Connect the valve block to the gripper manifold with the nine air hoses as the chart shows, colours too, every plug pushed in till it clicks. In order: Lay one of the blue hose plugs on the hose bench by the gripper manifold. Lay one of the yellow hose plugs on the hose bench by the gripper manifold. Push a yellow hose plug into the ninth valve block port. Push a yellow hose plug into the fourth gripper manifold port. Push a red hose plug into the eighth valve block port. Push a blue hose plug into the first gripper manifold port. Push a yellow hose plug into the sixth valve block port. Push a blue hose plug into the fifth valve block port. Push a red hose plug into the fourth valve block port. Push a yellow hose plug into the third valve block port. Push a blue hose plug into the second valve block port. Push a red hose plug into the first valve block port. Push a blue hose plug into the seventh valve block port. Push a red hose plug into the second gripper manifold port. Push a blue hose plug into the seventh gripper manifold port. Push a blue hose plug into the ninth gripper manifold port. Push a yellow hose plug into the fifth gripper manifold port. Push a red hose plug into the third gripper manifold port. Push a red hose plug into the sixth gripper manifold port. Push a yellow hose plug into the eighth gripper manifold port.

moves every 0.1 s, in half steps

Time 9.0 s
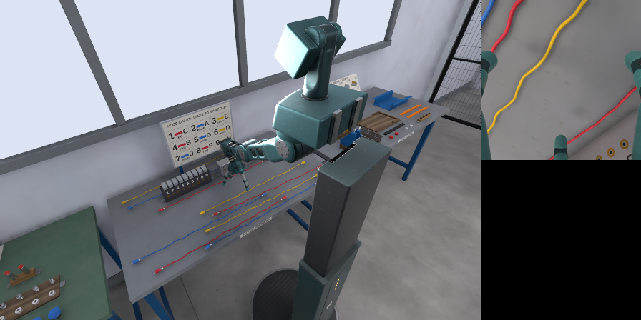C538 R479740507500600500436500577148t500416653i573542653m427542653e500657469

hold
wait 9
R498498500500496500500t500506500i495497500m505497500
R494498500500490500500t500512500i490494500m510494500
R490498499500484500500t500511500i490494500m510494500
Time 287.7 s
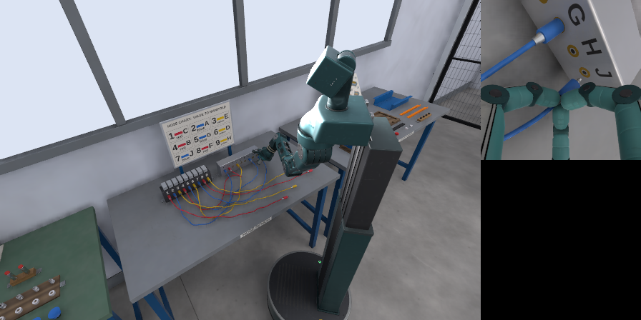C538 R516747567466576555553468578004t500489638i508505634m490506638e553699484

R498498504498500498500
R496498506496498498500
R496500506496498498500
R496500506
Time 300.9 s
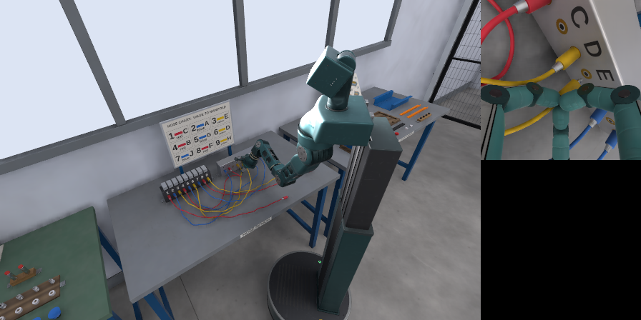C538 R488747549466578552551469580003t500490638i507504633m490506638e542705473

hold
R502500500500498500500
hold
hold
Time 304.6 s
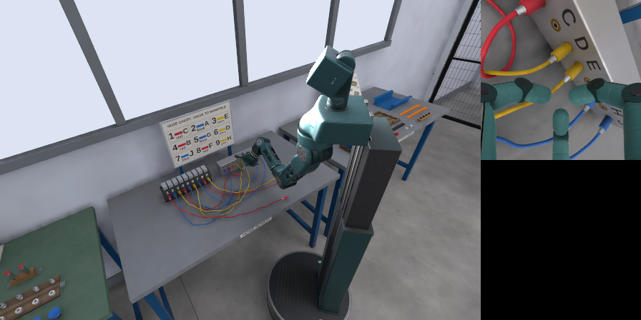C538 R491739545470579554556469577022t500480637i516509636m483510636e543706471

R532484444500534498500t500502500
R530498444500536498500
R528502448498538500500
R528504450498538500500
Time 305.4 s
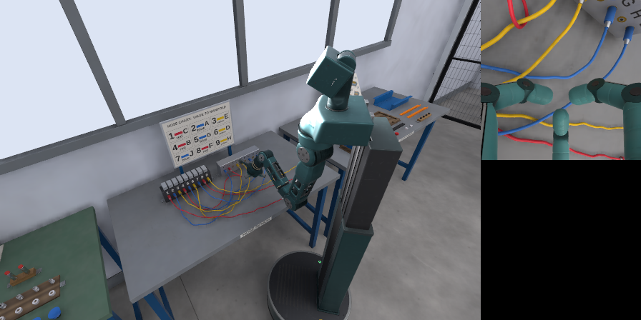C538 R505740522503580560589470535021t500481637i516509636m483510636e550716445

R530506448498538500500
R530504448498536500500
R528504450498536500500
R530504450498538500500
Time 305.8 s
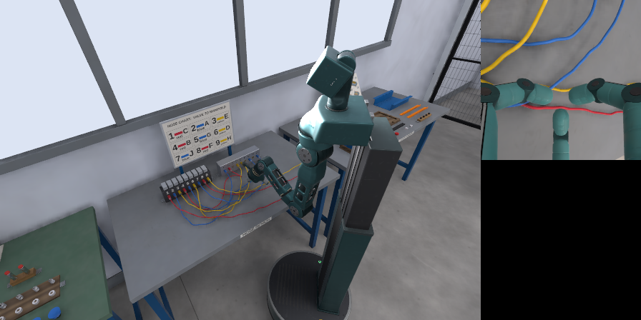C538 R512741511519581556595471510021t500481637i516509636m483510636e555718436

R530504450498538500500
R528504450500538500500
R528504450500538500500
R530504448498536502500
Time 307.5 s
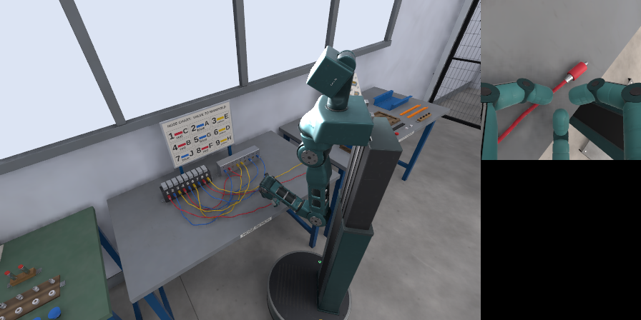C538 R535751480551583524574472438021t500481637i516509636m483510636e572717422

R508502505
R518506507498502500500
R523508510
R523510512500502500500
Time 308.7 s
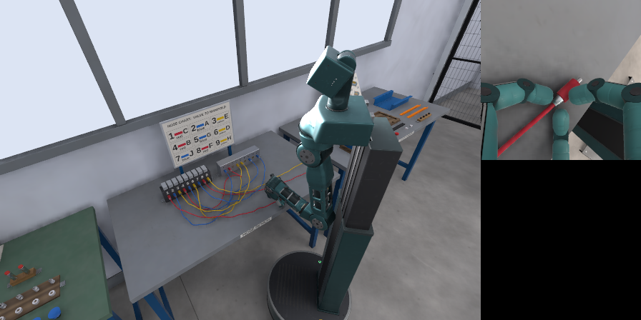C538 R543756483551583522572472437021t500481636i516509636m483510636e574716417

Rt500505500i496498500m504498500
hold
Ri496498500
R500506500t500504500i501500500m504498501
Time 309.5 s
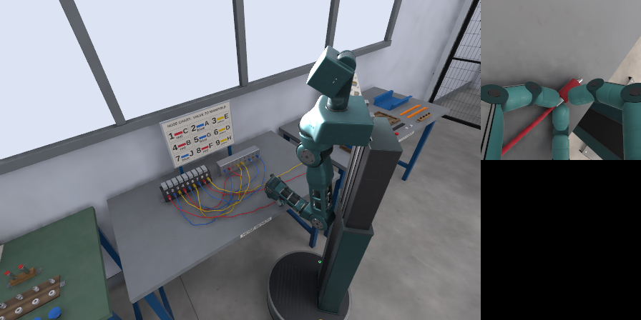C538 R543757483551583522572472437011t500488637i515509636m490506637e574716417

Rt500504498i495497498m504498497
Rt500504498
Ri495497498
R502506500t500504498i495497498m505497497
Rt500503498i497498499m504498497
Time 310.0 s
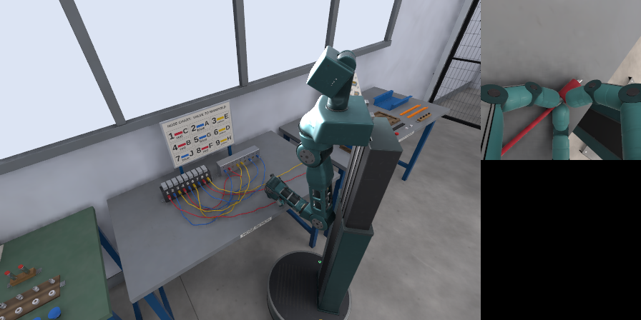C538 R543757483551583522572472437008t500489636i513507634m490506636e574716417

hold
Rt500504497i497498499m505497496
hold
R502504500
R502496500
R502486500
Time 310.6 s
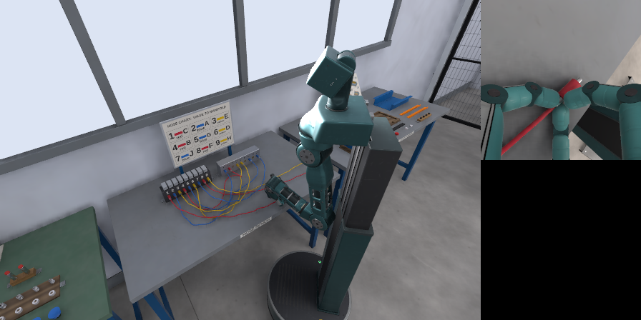C538 R543756483551583522572472437007t500489636i511506633m490506636e574716416

R500474500
R500466500t500503498i499500501m504497497
R500466500
R500474500
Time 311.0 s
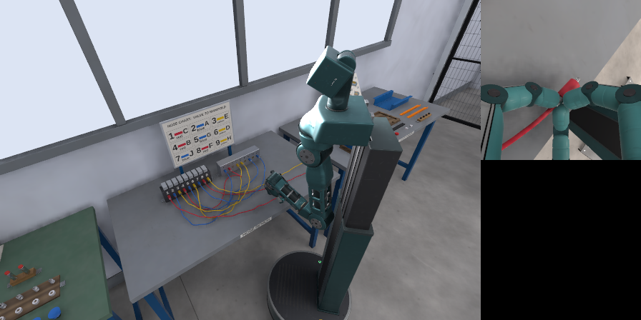C538 R543749483551583522572472437007t500489636i510506634m490506636e573716417

Rt500504498
hold
hold
hold
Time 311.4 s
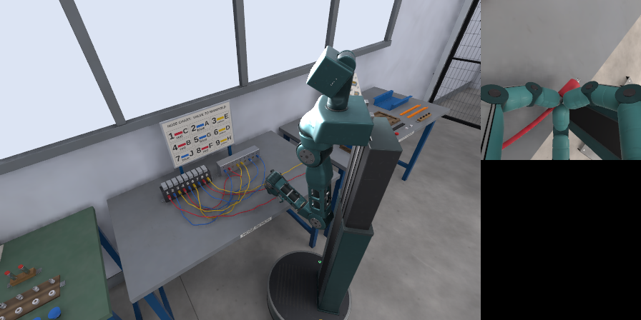C538 R543748483552583522572472437007t500489637i510506634m490506637e573716418

R491496507500494500500
R481492513500486500500
R473490520502478498500
R466488524502474498500
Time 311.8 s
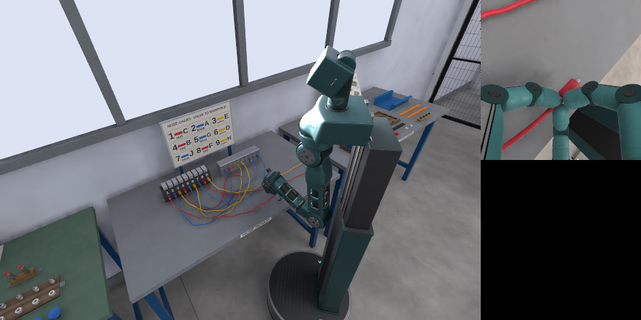C538 R539747487549582529579472446007t500489637i510506634m490506637e571717419

R462486529500468498500
R458484531500464500500
R456484533502464500500i499499499m506497496
R455484535502464498500t500505497i498499499
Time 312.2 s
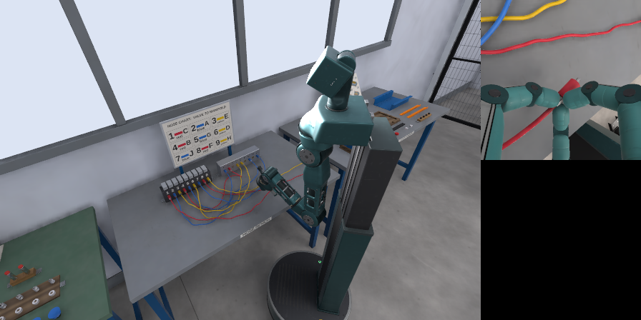C538 R529743494541581541590471468006t500489637i510506634m490506637e567718423

R456486533502464498500m507496496
R456486533502464500500m506496496
R458488533502464500500i498499500m507496496
R458488533502464498500t500506497m507496495
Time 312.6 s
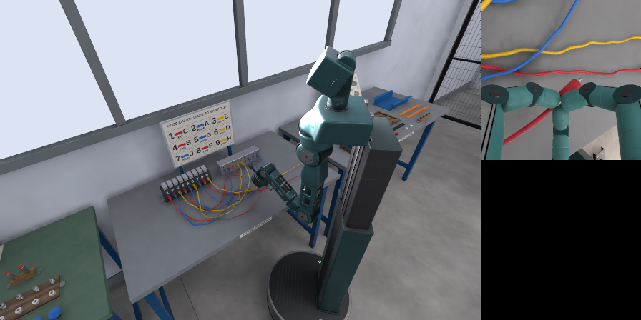C538 R519740502529580552595470493004t500490637i508505633m490506637e562718428

R455488535502462500500
R455490535502462500500t500506496m508496495
R457494535502464500500i499499500
R455494535502464500500t500506496
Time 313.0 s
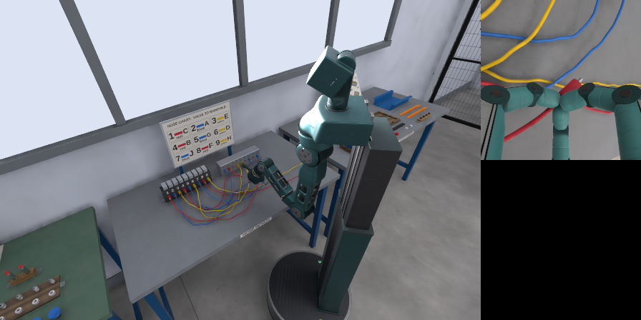C538 R509739510513579560593470519003t500490637i507504633m490506637e556718434

R456496533502464500500t500505497i501500501m506496496
R458498533502464500500
R457498535502464500500
R457498535502464500500m507496495
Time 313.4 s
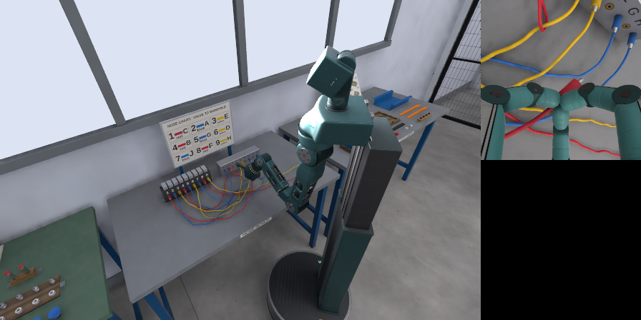C538 R499738518497578562584469544003t500490638i508504633m490506638e551717441

R455500535502462500500
R457504537502462502500
R455506539502464502500
R453508543504464500500
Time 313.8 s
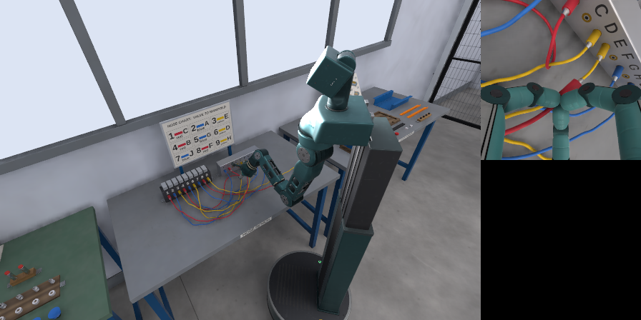C538 R488739526479577560569468565003t500490638i508504633m490506638e547715450

R448516548502466500500
R448524554502470502500
R456526551502478502500t500506496i499500500m508496495
R465524544500488500500m508495494
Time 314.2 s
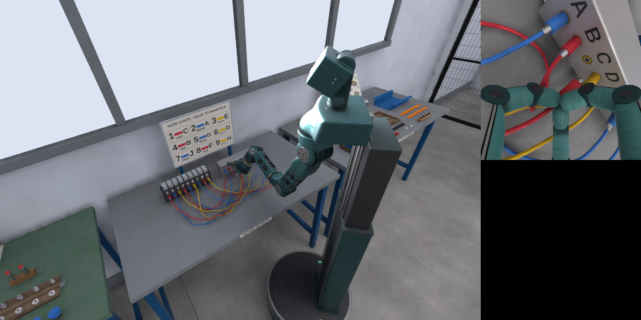C538 R478744537467576556555468577003t500490638i508504633m490506638e541710462

R478520531500494500500i498499499
R487514519
R493508510t500505497i500500501m507496496
R498502504
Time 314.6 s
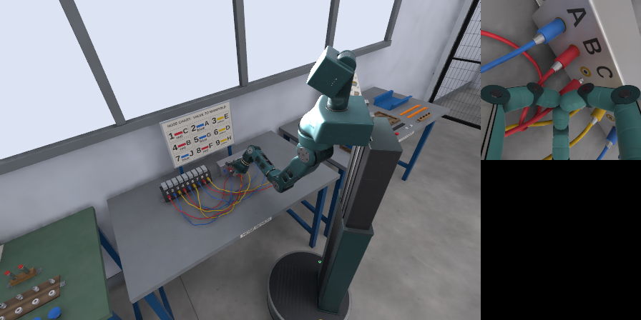C538 R475747540466576555554468578003t500490638i507504633m490506638e538707466

hold
Rt500506496m507496495
Rt500507495i499499499m508495494
R498500504498500500500t500506496
R498500504496498498500i500500501m507496495
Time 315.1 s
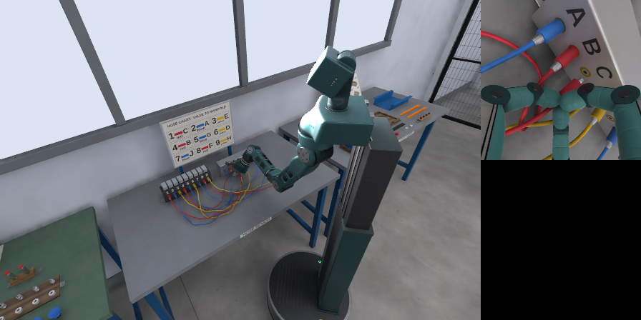C538 R475747541466577554554468578003t500490638i507504633m490506638e538707467

R498500506496498498500i500500501
R496502506496498498500i499500499m508495494
R496502506496498498500t500507495i499499499m509495494
R495500508496498498500i498499499m509495493
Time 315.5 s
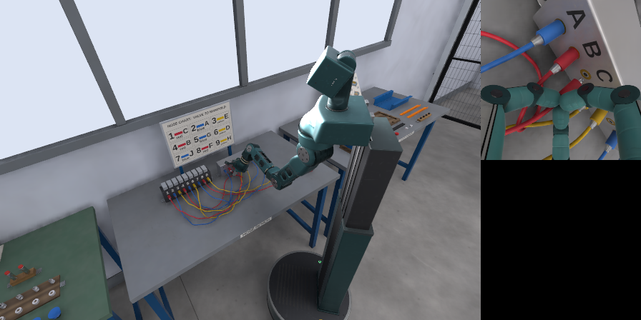C538 R475747541466579551552470580003t500490638i507504633m490506638e536705469

R495500510496498496500
R495500510
R493500512498500498500
R493500512
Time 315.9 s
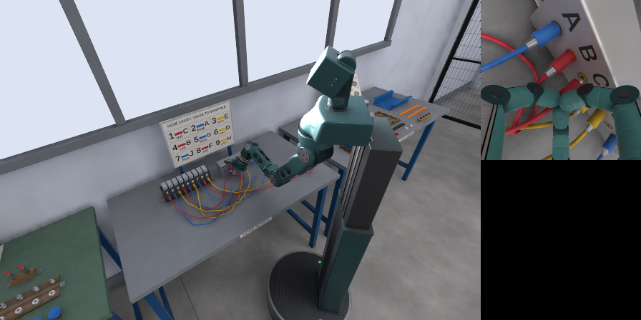C538 R474747543468581549551471581002t500490638i506504633m490506638e535703472

R491500511
R491500513500498500500
hold
hold
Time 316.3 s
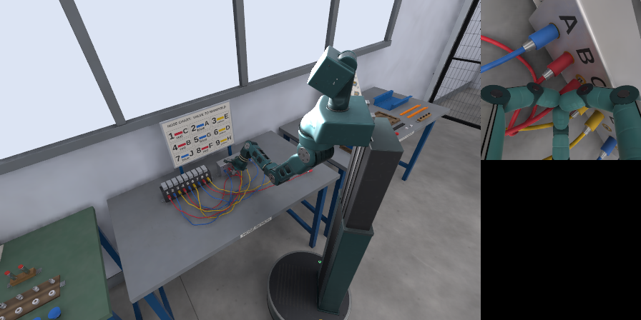C538 R473747544468581548550471582002t500490638i506504633m490506638e534701474

hold
R491500515t500511492i494497495m514492489
R487500519t500516488i488493490m520488482
R484500525t500518485i486492487m523487478
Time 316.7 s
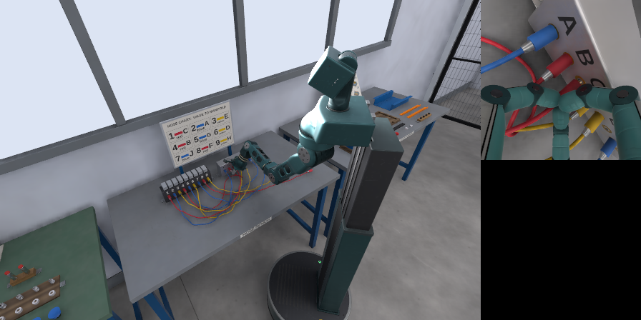C538 R473747544468582548550472582001t500490638i505503633m490506638e533701475

R482500529
R480498533
R478498535
hold
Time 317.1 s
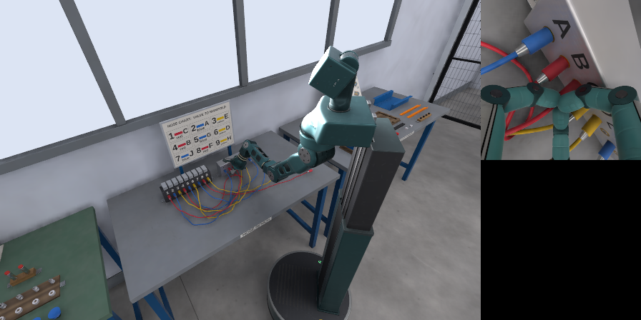C538 R472747545468582547550472582001t500490637i505503632m490506638e532699477

R482498529
hold
hold
R489498517
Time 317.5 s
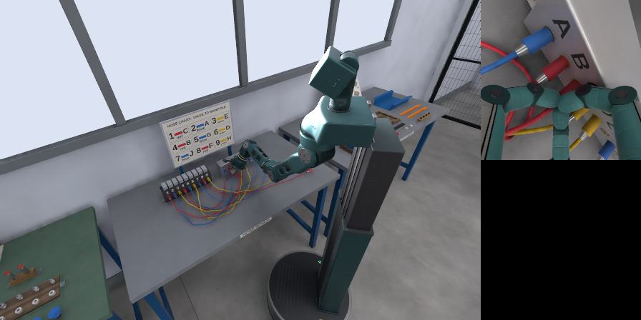C538 R472747545468582547550472582001t500490637i505503632m490506638e532698477

R495498508t500518486i488493488m522487479
R498500502t500512490i493496493m516491485
R502500498502500500500t500500496i503502500m504498494
R505500492t500492499i510506503m495503498
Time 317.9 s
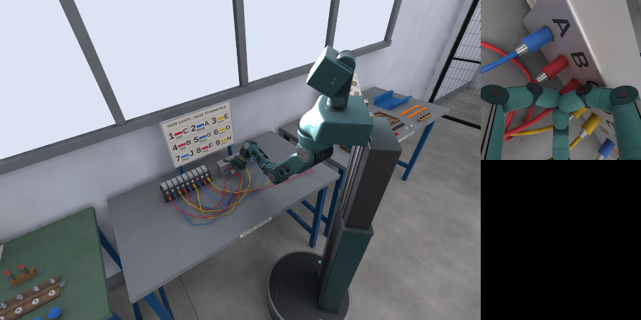C538 R473746545468581549550471581003t500489636i506504632m490506637e533701475

R507500488t500491500i511506504m493504499
R509496485t500490501m492505501
R511488485t500493501
R525470482500508500500t500495500m498501500
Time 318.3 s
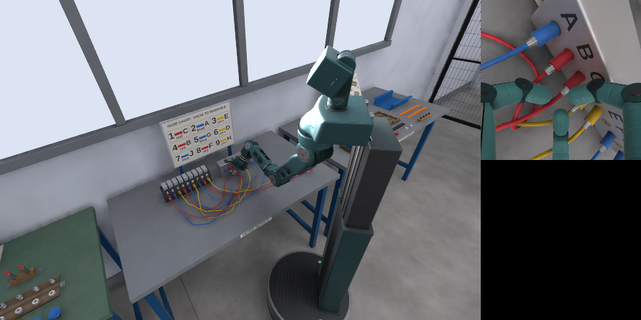C538 R475744542468581549551471581023t500479637i516509636m483510637e535703472

R546458477500516500500t500499500m501500500
R564468480500526500500t500502500
R573484487500534500500t500503500
R575496491500536500500
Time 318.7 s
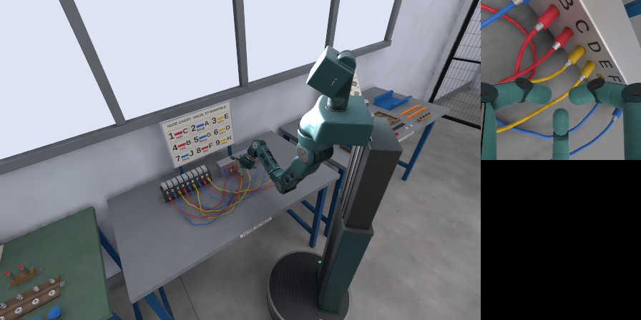C538 R490738538479581554566471569022t500480637i516509636m484510636e541708465

R575502495500538500500
R575504495498538500500
R575504495498538498500
R575504495500538498500
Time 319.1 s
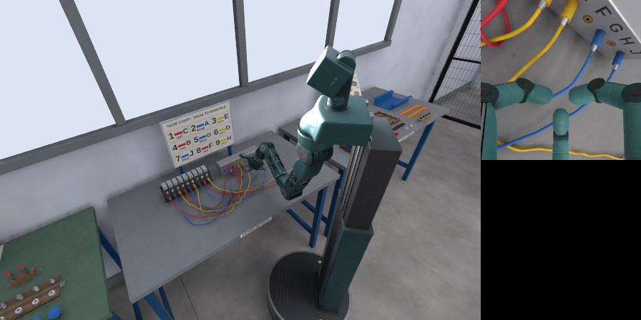C538 R506739537495582557583471548021t500481636i516509636m484509636e547713458

R575504495500538500500
R575504495500536500500
R573504495500536500500
R575504495500538498500
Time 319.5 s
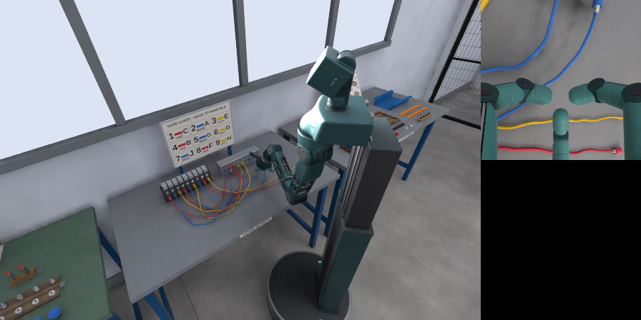C538 R521740536509582556592472526021t500481636i516509636m484509636e552715452

R575504495500538498500
R575504495500538500500
R574504497500538500500
R574504497500536500500
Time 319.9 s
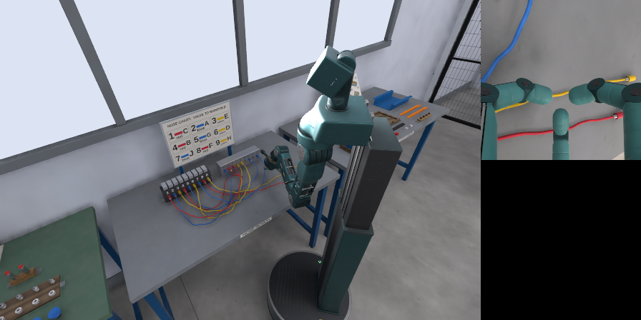C538 R540741535526582550596472496021t500481636i516509636m484509636e555716447

R575504495498536500500
R575504495498538500500
R574504497500538498500
R574504497500538498500
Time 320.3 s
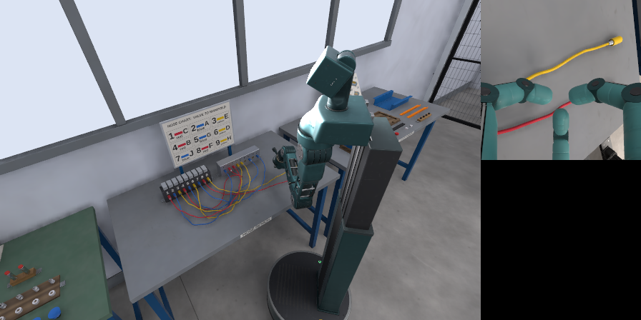C538 R557742534539583541591472469021t500481636i516509636m484509636e558717446

R577504495500536500500
R576508497500536500500
R576514499500536500500
R570522503500530500500
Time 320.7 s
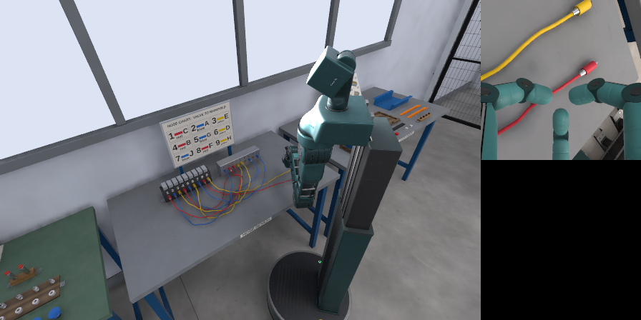C538 R574744533548583528580473446021t500481636i516509636m484509636e560717446

R560528504500524498500
R542530503500514498500
R526526504500506500500
R512516503500502500500
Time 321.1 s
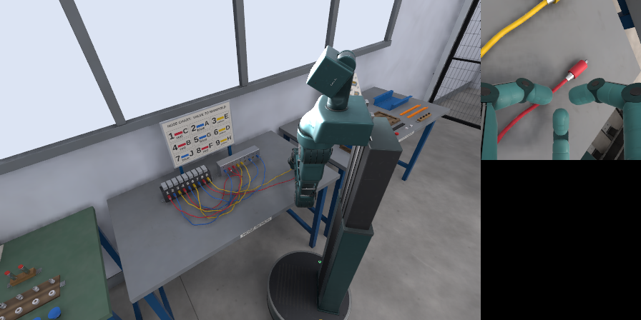C538 R582750534550583523574472439021t500481636i516509636m484509636e561717447

hold
hold
hold
R508502503
R518504507
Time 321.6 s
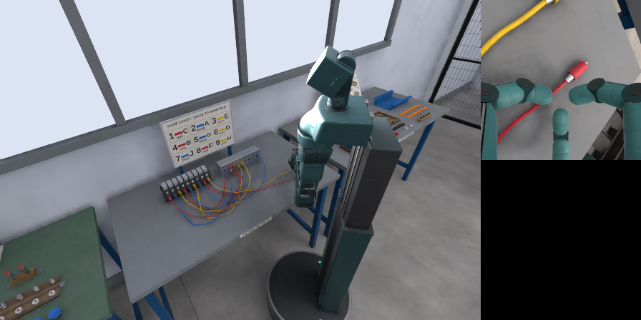C538 R583751534551583523574472439021t500481636i516509636m484509636e561717447

R523508512
R523510514500498500500
R523514512
R519516509
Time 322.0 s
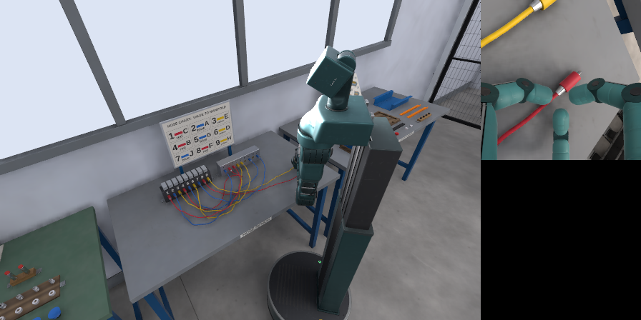C538 R588753537550583524574472439021t500481636i516509636m484509636e563716449

R514516507
R510514505
R506512502
R504508502
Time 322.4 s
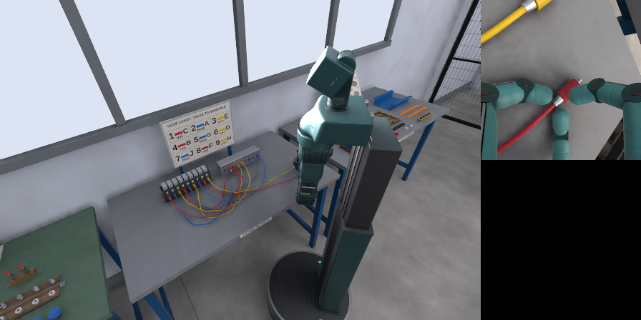C538 R591756538550583524574472439021t500481636i516509636m484509636e563716450

R502506500
hold
Rt500501500
Rt500505500i496498500m504498500
hold
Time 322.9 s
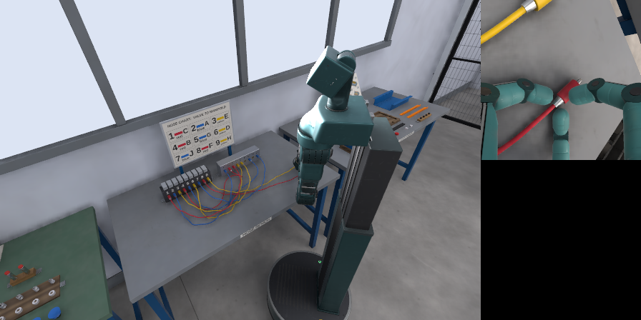C538 R591756538550583524575472439019t500482636i516509637m484509636e563716450

R502506500t500505500i496497500
Rt500504500i501500500m504498500
Rt500504500m504498500
Rt500504500m504498500
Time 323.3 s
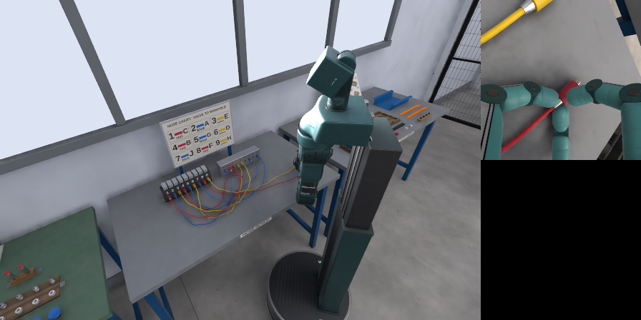C538 R591756538551583524575472439011t500488636i514508636m489506636e563716450

Rt500499500i500500501m501500500
Rt500501498i497498498m503499498
Rt500502497i495497497m504498496
Rm504498497
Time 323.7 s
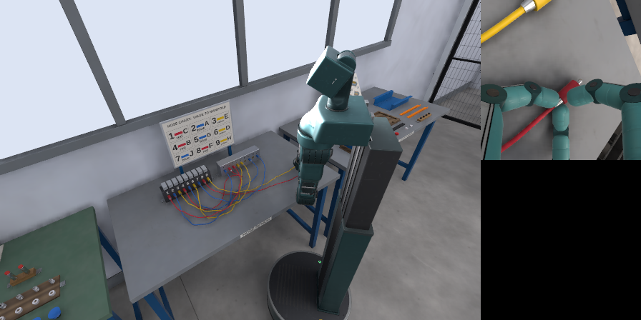C538 R591756538551583524575472439010t500488636i514508635m490506636e563716450

Rt500503498
R500506500m505497497
Rt500504498m505497496
Rt500504497i498499500
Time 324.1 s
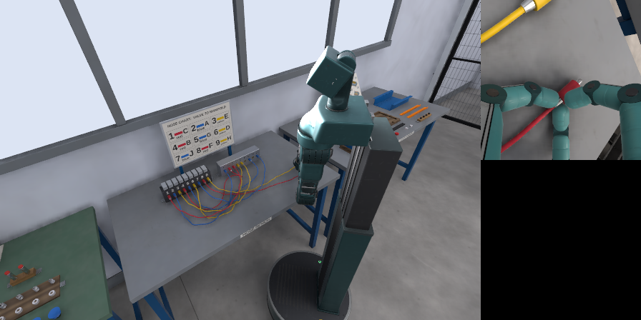C538 R591757538551583524575472439008t500488636i512507634m490506636e563716450

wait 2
R500504500
R500496498
R500486498
R500474500i500500501
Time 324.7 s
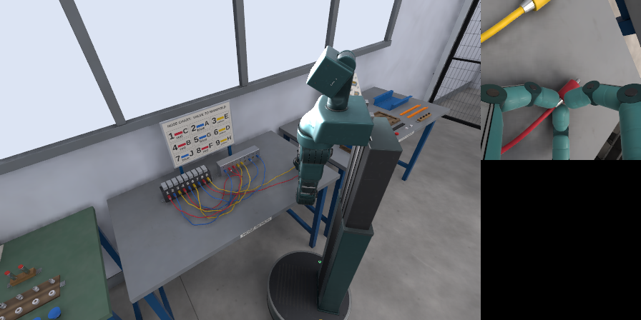C538 R591755538550583524575472440008t500488636i511507634m490506636e563716450

R500466500t500503499i499499500m504498498
R500466500
R500474500
Rt500503498
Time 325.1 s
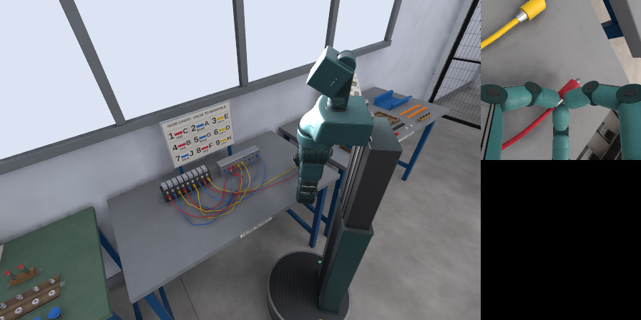C538 R591749538550583524575472439007t500489636i511506634m490506637e564715451

hold
hold
R488496501500494500500
R474492500500486498500
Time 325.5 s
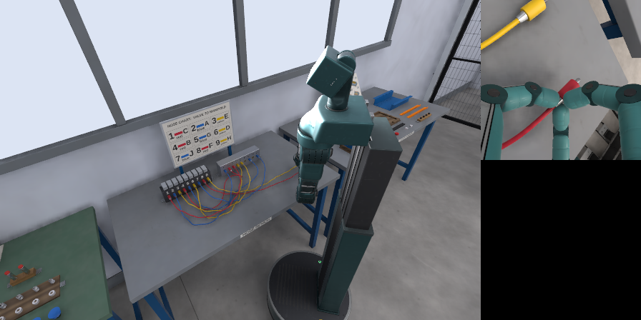C538 R591748538550583524575472440007t500489636i511506634m490506637e564715452

R462490499500478498500
R454490501500474500500
R446486504502470500500
R438484504502466498500
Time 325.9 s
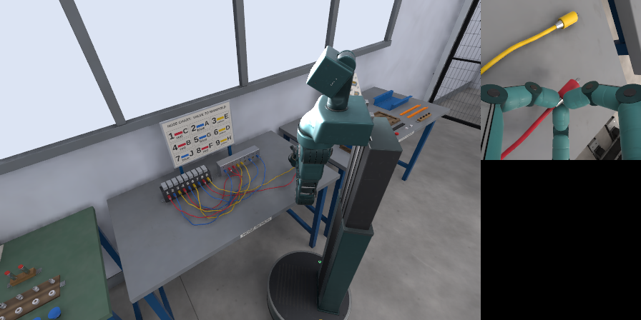C538 R580746539545582535585472456007t500489636i511506634m490506637e562716450

R436484501502464498500
R434486501500464498500t500504498i498499500m505497497
R434486503500464498500i498499499m506497496
R436486503502464500500t500505497i497498499
